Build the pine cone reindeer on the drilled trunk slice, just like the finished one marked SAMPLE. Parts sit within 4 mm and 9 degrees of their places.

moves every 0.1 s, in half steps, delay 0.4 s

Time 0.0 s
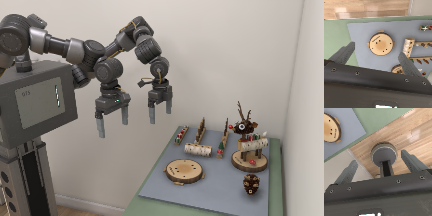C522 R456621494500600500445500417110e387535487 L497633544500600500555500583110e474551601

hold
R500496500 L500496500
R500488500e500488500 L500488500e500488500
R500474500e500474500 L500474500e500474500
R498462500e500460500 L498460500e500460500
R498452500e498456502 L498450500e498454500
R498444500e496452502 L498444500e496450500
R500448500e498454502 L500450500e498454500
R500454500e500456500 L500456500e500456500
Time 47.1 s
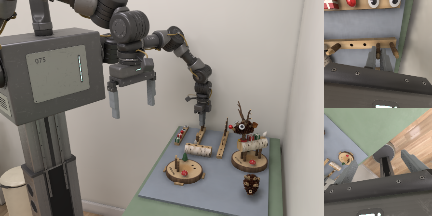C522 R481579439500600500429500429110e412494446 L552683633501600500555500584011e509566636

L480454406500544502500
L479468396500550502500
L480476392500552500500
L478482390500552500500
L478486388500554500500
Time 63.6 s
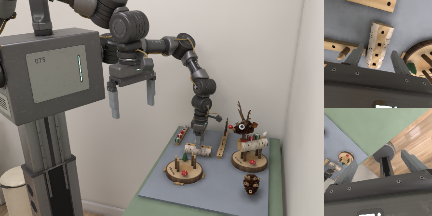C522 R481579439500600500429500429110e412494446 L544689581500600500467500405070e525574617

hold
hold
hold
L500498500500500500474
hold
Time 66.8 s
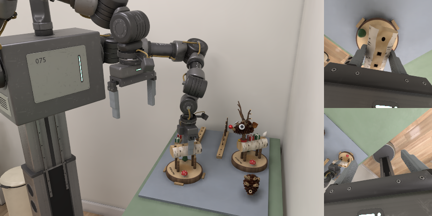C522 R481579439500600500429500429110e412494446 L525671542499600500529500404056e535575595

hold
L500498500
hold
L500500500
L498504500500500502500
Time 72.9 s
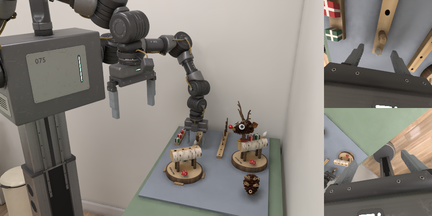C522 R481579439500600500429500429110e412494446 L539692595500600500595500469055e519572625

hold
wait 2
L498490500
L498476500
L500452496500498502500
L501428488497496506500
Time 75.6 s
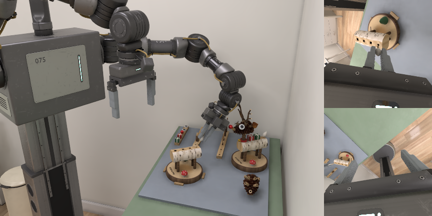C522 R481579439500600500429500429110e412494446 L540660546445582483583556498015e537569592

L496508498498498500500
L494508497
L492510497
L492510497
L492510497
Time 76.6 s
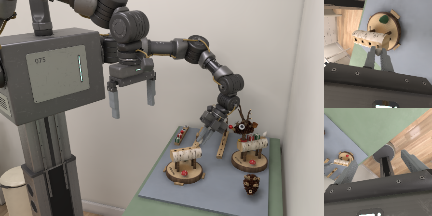C522 R481579439500600500429500429110e412494446 L538664545445582482583556499015e536571592

hold
L498502500
hold
hold
L500500500500500498518
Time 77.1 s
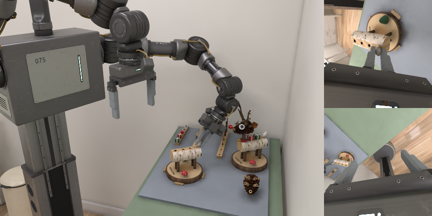C522 R481579439500600500429500429110e412494446 L537666545445582482583556498015e536572592

hold
hold
hold
L502496500
L510482503
L519466512
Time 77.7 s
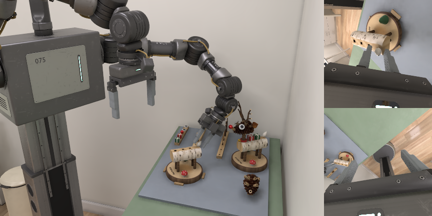C522 R481579439500600500429500429110e412494446 L537666545446582482584555498033e536572593

L528452527500502498500
L522456548501504492500
L497484576500510482500
L471514598500512474500
L457532605501514470500
L455538600503516470500
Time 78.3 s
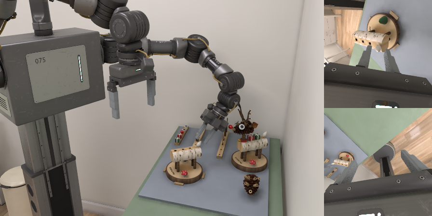C522 R481579439500600500429500429110e412494446 L541659548447583482584554498033e535568596

L453542598505516470500
L455542594505516470500
L453544594505516470500
L453548594505516470500
L453550594507516470500e432494562
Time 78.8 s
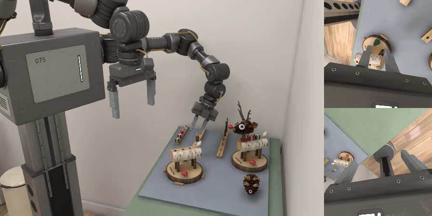C522 R481579440500600500429500429110e412494446 L533664573465593488594533488033e522567622

L456556588506516472500
L463562575506514476500e472490524
L470566562506510482500e504490496
L485564535503506490500e530502475
L495556512e537516467
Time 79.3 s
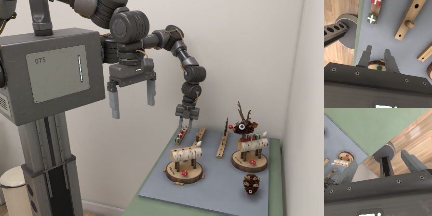C522 R481579439500600500429500429110e412494446 L522676596489599496596509475033e505565639

L500542500
L500528500
L498512500
hold
hold
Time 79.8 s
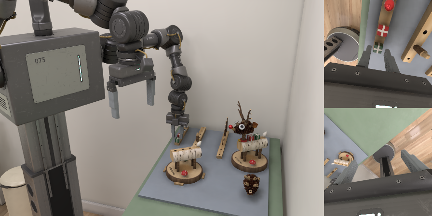C522 R481579439500600500429500429110e412494446 L517692607500600500595500469033e511566634

hold
hold
L500500500500500500483
L500500500
hold
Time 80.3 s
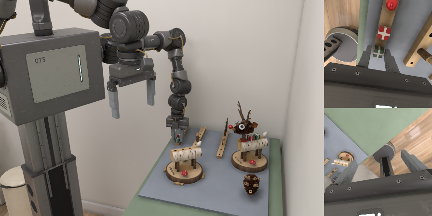C522 R481579439500600500429500429110e412494446 L516694607500600499595500469033e512567633

hold
hold
hold
L500494500
L500480500
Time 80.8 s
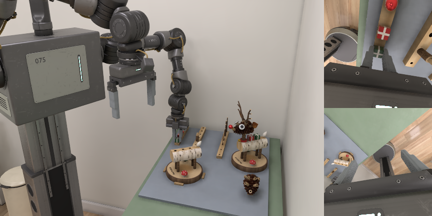C522 R481579439500600500429500429110e412494446 L517694607500600499595500469021e512567633

L500460496500502500500e482478518
Re502498498 L501442484500508500500e476470522
L503432468500516500500
L507430442500528500500
L511434421500538500500
L514440407502542500500
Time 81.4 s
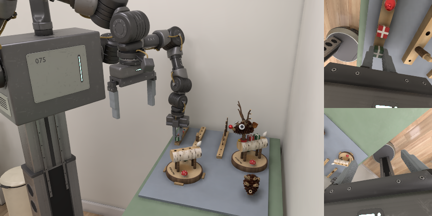C522 R481579439500600500429500429110e413493446 L517689606500600499595500468021e508563637

L515446403502544500500
L515450401500544500500
L515452401500544500500
L515452399500544500500
L513454399500544500500
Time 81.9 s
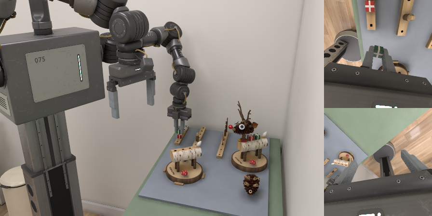C522 R481579439500600500429500429110e413493446 L519672589500600500582500443021e511563634

L513458399500544500500
L515462397500542500500
L515468399500540500500e555500404
L512484411500532500500e546490408
L510508435500520500500e533490425
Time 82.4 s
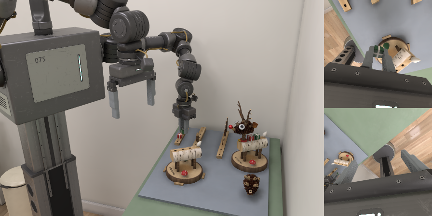C522 R481579439500600500429500429110e413493446 L523660564500600499555500416021e524568618

L504528458500510500500e521498446
L501530484e508506475
L500522498e503504492
Le500502502
hold
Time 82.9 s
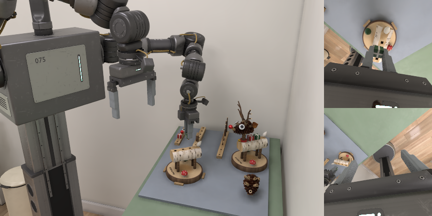C522 R481579439500600500429500429110e413493446 L526657543499600500530501405021e535568598

hold
hold
L500500498
hold
hold
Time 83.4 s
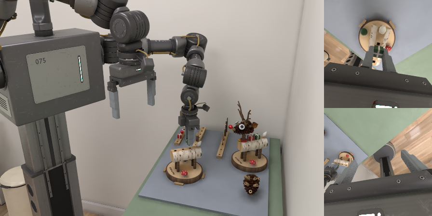C522 R481579439500600500429500429110e412494446 L526661542500600500529500404021e535569597

L502502502
L504504502
L504508502
L504510502
L504510502
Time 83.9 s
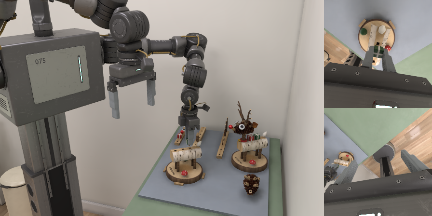C522 R481579439500600500429500429110e412494446 L526661542500600500529500404021e535569597

L502510502
L500510500
L500510500
L500510500
L500510500
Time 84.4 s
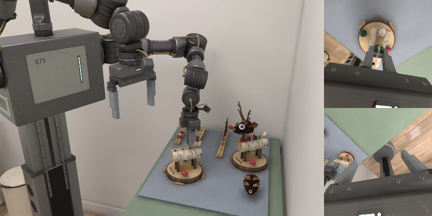C522 R481579439500600500429500429110e412494446 L528663542500600500529500404021e535570597

L498510500
L498510500
L500510500
L500506500
hold
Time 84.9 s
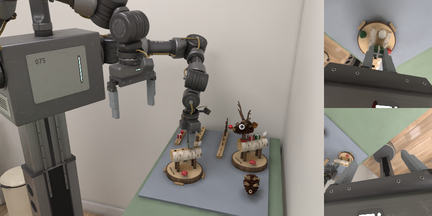C522 R481579439500600500429500429110e412494446 L528666542500600500529500404021e535571596

L500502500
hold
hold
L500502500500502500512
hold
L500502500500500500500
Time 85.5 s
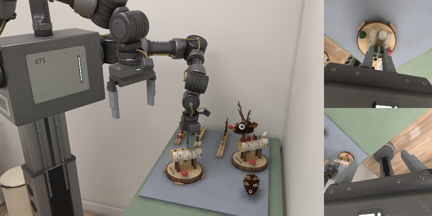C522 R481579439500600500429500429110e412494446 L528667542500600500529500404021e535571596

hold
L500496500
L498482500
L498466504
L499452516500496500500
L497452538500490500500
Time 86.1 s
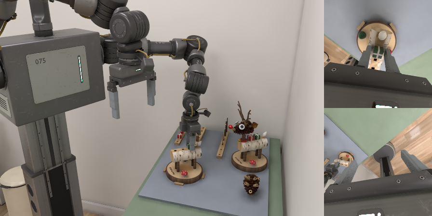C522 R481579439500600500429500429110e412494446 L528667542499600500529500404033e535572596

L492474570500478500500
L489502595500468500500
L488522609500462500500
L490528608500460500500
L490534608502460500500
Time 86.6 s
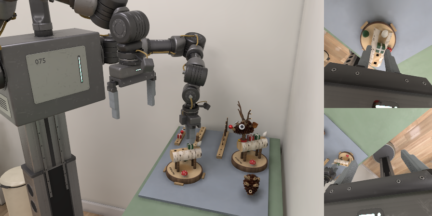C522 R481579439500600500429500429110e412494446 L527658547500600500533500406033e531568606

L489536605502460500500
L489538603500460500500
L489538605500460500500
L489540603500460500500
L489542603500460500500
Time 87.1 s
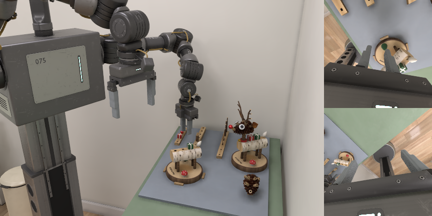C522 R481579439500600500429500429110e412494446 L525664574499600500562500422033e516567629

L491546602500460500500e452490540
L491550598500462500500e461496531
L492556586500466498500e480498516
L494560572500474498500e511498493
L496558542500486500500e538504475
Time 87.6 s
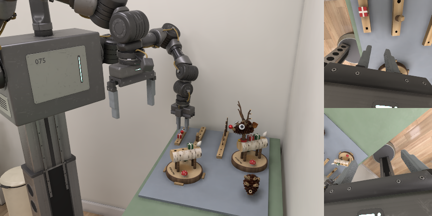C522 R481579439500600500429500429110e412494446 L522675600499600500586500449033e502563642

L498554520e545512466
L500540502e539516469
L500526498
L498512498
hold
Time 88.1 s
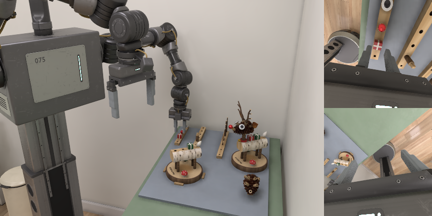C522 R481579439500600500429500429110e412494446 L520689618500600499595500469033e505564639

hold
hold
hold
L500500500500500500483
hold
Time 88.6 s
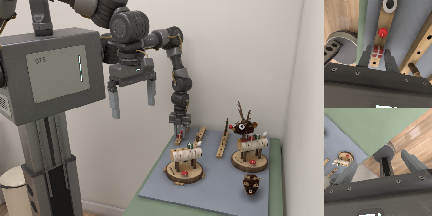C522 R481579439500600500429500429110e412494446 L520694618500600500595500469033e509565636

hold
hold
hold
hold
L500496498
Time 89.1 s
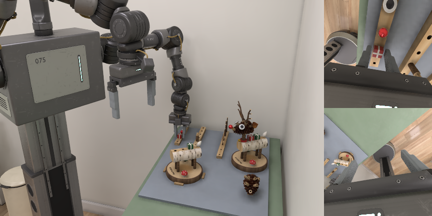C522 R481579439500600500429500429110e413494446 L520694618500600500595500469024e509565636

L500482498
L498466496e482478517
Re502496498 L499446486500504500500e474468522
L497434470500510500500
L497432444500522500500
L497438419500532500500
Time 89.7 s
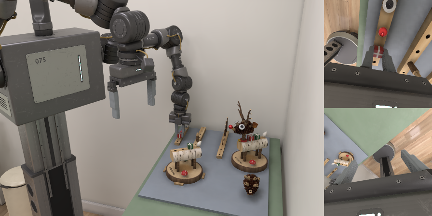C522 R481579439500600500429500429110e413494446 L520691617500600500595500469021e507563638

L498444405500536500500
L499450398500538500500
L499454398500540500500
L497458397500540502500
L497458395500538502500
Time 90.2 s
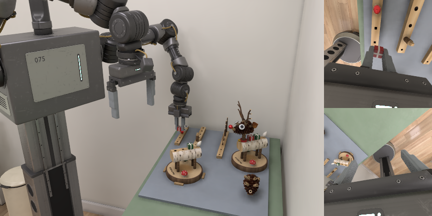C522 R481579439500600500429500429110e413493446 L520675603500600499587500451021e504559640

L497460397502538500500
L497460397500538500500
L497462395500538500500
L497466395500536500500
L497468395500538500500
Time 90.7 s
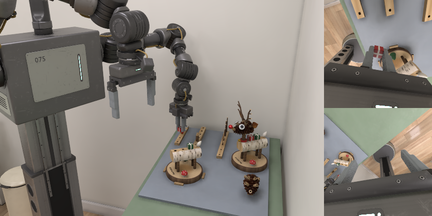C522 R481579439500600500429500429110e413493446 L519664577500600500566500425021e515565630

L497476397500536500500e558504391
L496486405500530500500e552484392
L498506428500518500500e536486411
L498526452500510500500e524492438
L498532478e511504467
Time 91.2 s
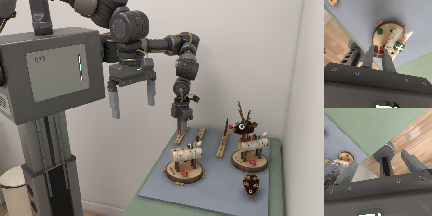C522 R481579439500600500429500429110e413493446 L519656550499600500537500407021e531570606

L501524494e503504484
L500512502e500502498
L500506502e500498500
hold
hold
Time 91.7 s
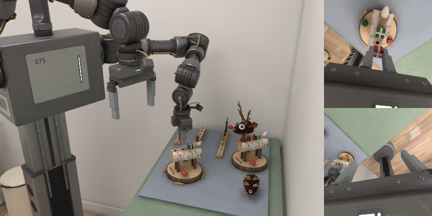C522 R481579439500600500429500429110e412494446 L519660539500600500528500404021e537568592

hold
hold
hold
hold
hold
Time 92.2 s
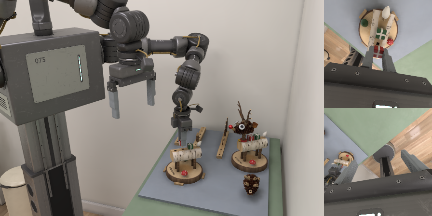C522 R481579439500600500429500429110e413494446 L519661539500600500529500404021e537568592

L502502502
L504504502
L504506504
L504508504
L504510502
L502512500
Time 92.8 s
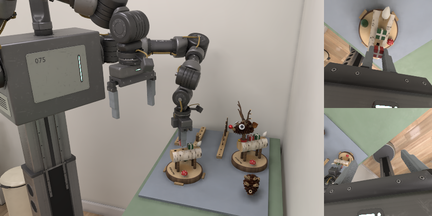C522 R481579439500600500429500429110e413494446 L519661540500600500529500404021e537568592

L500510500
L498510500
L498510500
L500510500
L500510500
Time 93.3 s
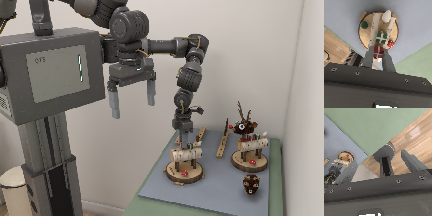C522 R481579439500600500429500429110e413494446 L520664540500600500529500404021e536570593

L500510500
L500508500
hold
hold
hold
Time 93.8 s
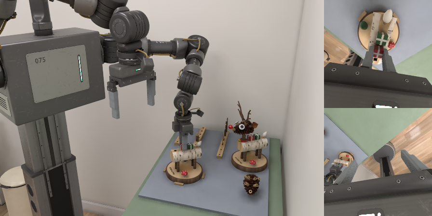C522 R481579439500600500429500429110e413494446 L520667540500600500529500404021e536571592

L500502500500500500512
hold
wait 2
L498494500
L498478500
L502462504500502500500
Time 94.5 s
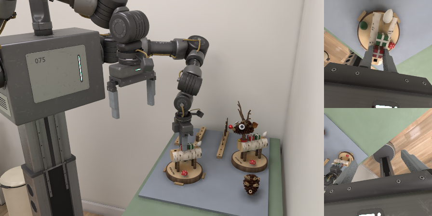C522 R481579439500600500429500429110e413494446 L520667540500600500529500404033e536571592

L507448517498510500500
L513448537496524500500
L522470566492546497500
L530494591490562495500
L533512601489570493500
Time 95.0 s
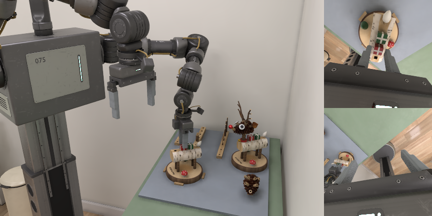C522 R481579439500600500429500429110e413494446 L520661541500600499526500403033e536568595

L533518597487572491500
L534524595487574489500
L534524591489572487500
Re500500502 L532526591489572485500e423496573
L532528591489572483500e428496562
